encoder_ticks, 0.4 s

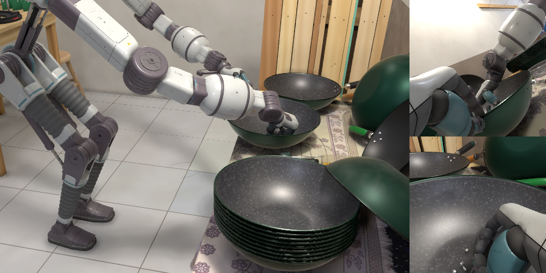R joints 81 11 -66 44 85 -39 -7, 861 83 556, -26 38 -89, 87 48 -5, 0, tips 24 46 133, 28 68 136, 9 55 85. L joints 42 51 -41 97 -22 13 66, 699 195 656, 49 -46 -74, -54 51 -67, 0, tips 22 -54 151, 30 -71 153, 6 -72 154. Torso joints 393. Base. Camera 923 -1478 1347, -20 87 -46, 97 23 2
2971,2168,1291,2553,3020,1608,1964,0,24,46,133,28,68,136,9,55,85,2527,2625,1583,3147,1800,2195,2802,0,22,-54,151,30,-71,153,6,-72,154,393,0,0,2048

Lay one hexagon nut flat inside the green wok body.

2970,2165,1293,2547,3022,1609,1959,0,25,49,132,28,66,134,9,55,85,2527,2624,1584,3146,1800,2196,2801,0,24,-69,145,30,-55,146,6,-67,151,393,0,0,2048
